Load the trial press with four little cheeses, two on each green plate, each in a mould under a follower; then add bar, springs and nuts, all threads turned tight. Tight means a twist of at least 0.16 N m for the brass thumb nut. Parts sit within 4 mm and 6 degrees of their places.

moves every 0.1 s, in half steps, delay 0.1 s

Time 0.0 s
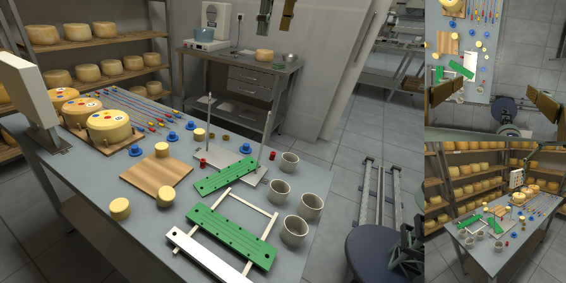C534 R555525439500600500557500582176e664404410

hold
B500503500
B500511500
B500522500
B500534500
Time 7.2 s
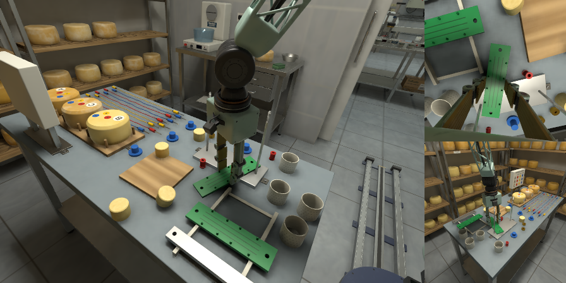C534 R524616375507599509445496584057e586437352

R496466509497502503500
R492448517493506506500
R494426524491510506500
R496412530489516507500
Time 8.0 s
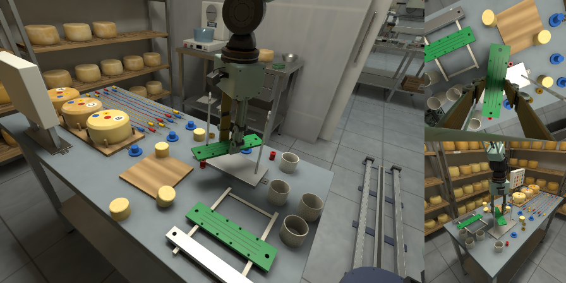C534 R523591385500600501461499592057e602422359

R510398530498536501500
R511402526500536500500
R509410520499538498500
R508420516499538498500
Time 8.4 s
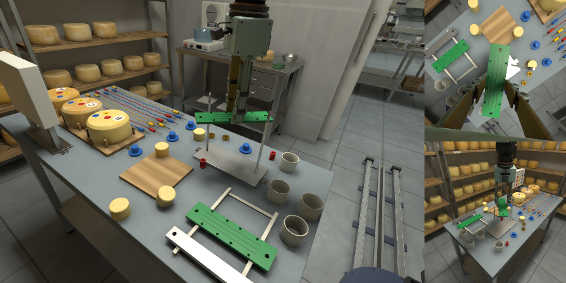C534 R526567392499600500489500599057e616410359

R506436513499538498500
R504456509499538498500
R501478504501540498500
R501494502501538498500
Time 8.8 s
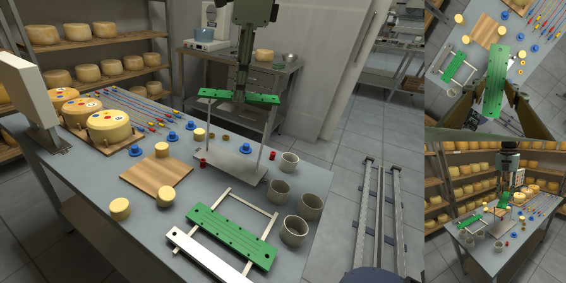C534 R527554394499600499518501598057e621407358

R500504500500538500500
R500506500500538500500
R500508500500534500500
R499510498500528500500
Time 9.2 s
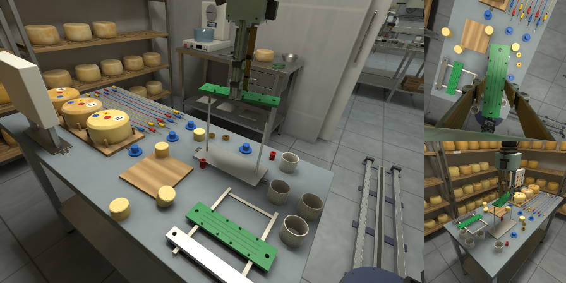C534 R527555394500600500545500590057e620407359

R500510500500520500500
R500506500500512500500
R500502500501506502500
hold
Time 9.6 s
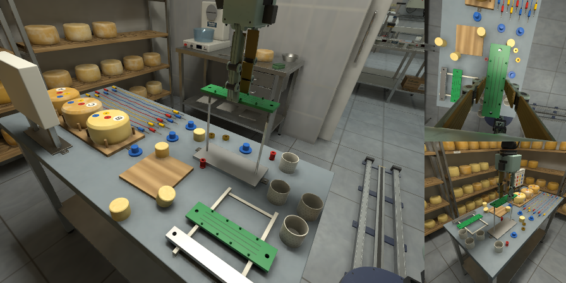C534 R527557394500600500556500583057e619408359

hold
hold
R500500500499500498500
hold
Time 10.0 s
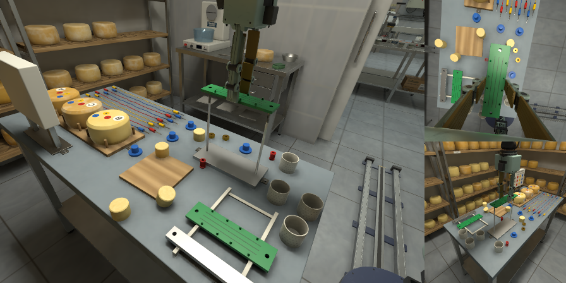C534 R527557394499600500556501583057e620407359

hold
hold
R500500500
R500504500
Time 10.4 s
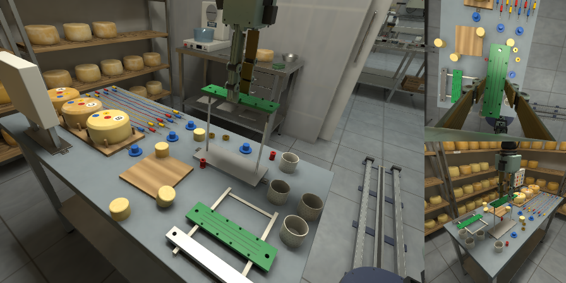C534 R527557394500600500556500583057e619408359

R500508500
R501516502
R501526502
R500538500501502502500
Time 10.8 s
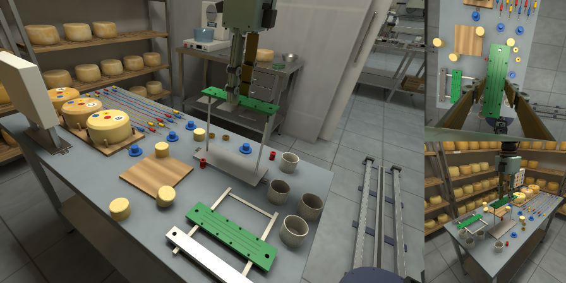C534 R527559394500600500556500583057e619408359

R500554500
R500566500
R500576500
R500580500
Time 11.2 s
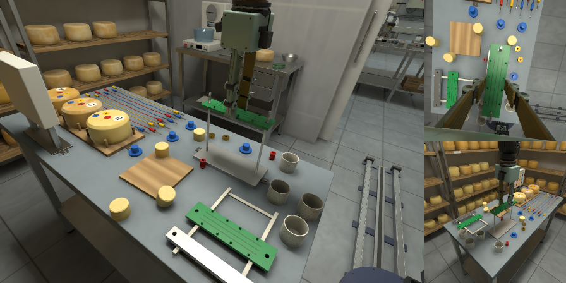C534 R527571394499600500557500582057e614412361

R500584500
R500584500
R500582500
R500582500
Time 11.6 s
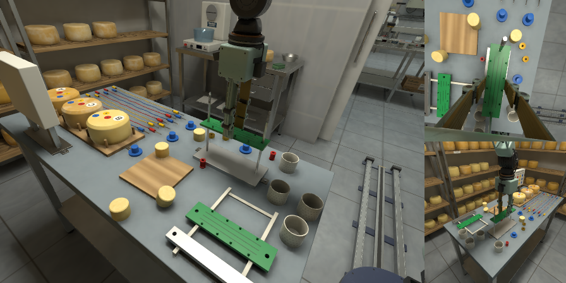C534 R527589394500600500557500582057e606420364

R500582500
R500580500
R502572499
R500564500
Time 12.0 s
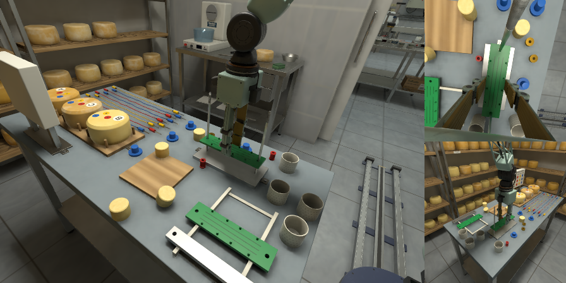C534 R527608394500600500557500582057e596431368

R500546500
R500532500
R502518499
R500510500
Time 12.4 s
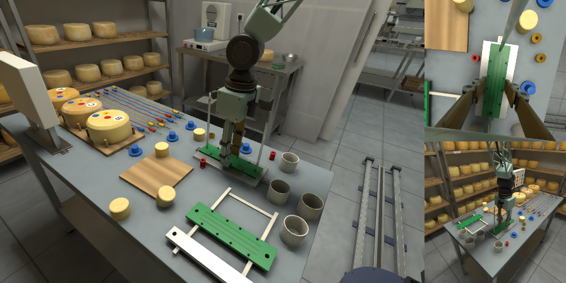C534 R527616394499600500557500582057e592435369

hold
R500502500500500500511
hold
hold
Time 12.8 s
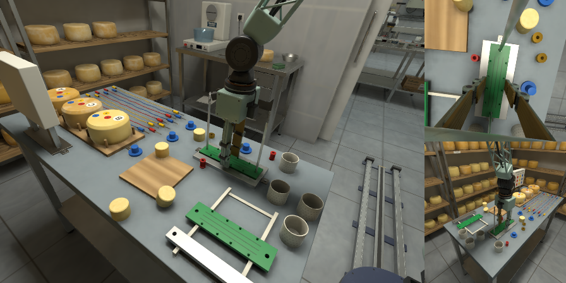C534 R527616394499600500557500582062e592436369

hold
hold
hold
R500488500
R498474501500498500500
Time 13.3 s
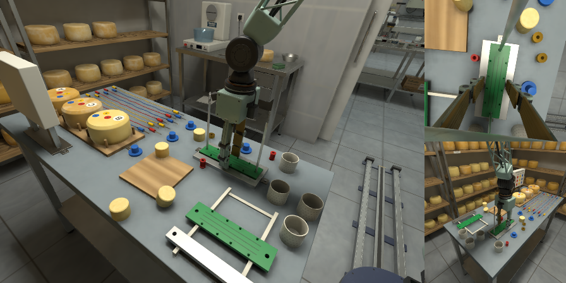C534 R527616394499600500557500582068e592435369

R491454504500496500497
R480444509
R458446519499496498500
R436454531499494498500
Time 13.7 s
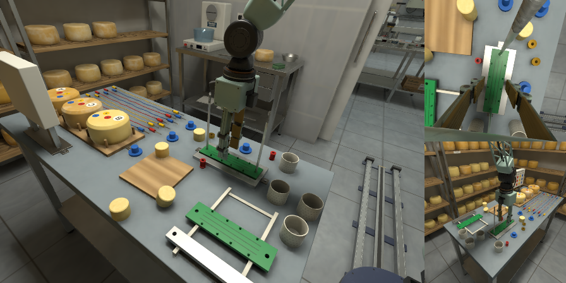C534 R523605396499600500555500584065e595431368

R419470544500492500500
R413480554500492500500
R421488568500492500500
R435490583501492502500
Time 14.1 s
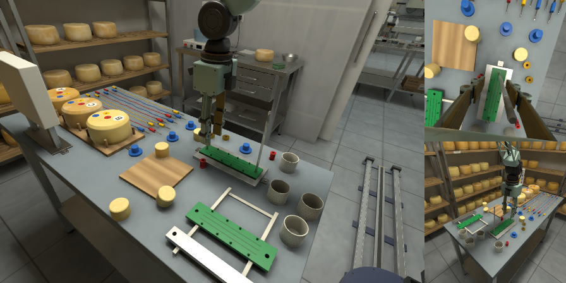C534 R507600405501600500551500586065e591437371

R459488596501492504500
R473492600501492504500
R483508591501492504500
R488524571503492503500
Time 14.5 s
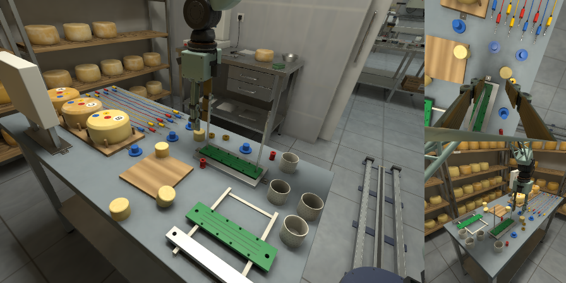C534 R499598426501600498545501589065e587449384

R493536545
R496542524502496501500
R498532509502498501500
R499518502
